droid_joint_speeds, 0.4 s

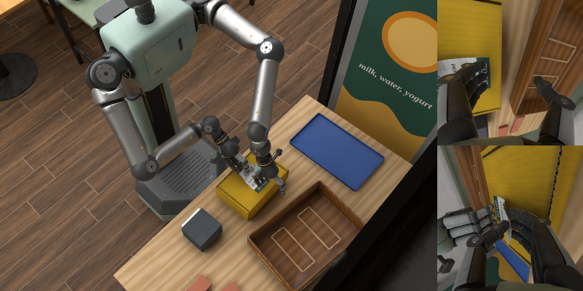R joints 50 19 -110 107 67 -82 -140, 517 1 116, 77 3 -64, -64 -2 -77, 0, tips 0 -10 145, 23 4 146, 0 6 147, -23 5 146. L joints 92 4 -119 71 -57 -6 -18, 650 15 130, 30 1 -95, 95 4 30, 85, tips 0 52 145, 23 -51 147, 0 -50 147, -23 -50 147. Torso joints 795. Base. Camera 1070 -594 1646, -40 34 -85, 71 70 -5

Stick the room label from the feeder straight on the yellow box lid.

[-0.01, 0.00, 0.00, 0.00, -0.01, 0.01, 0.00, 1.00, 0.000, 0.000, 0.000, 0.000, 0.000, 0.000, 0.000, 0.000, 0.000, 0.000, 0.000, 0.000, -0.06, -0.04, -0.02, -0.08, 0.04, -0.01, -0.02, 0.32, 0.000, 0.000, 0.000, 0.000, 0.000, 0.000, 0.000, 0.000, 0.000, 0.000, 0.000, 0.000, 0.000, 0.000, 0.000, 0.000]
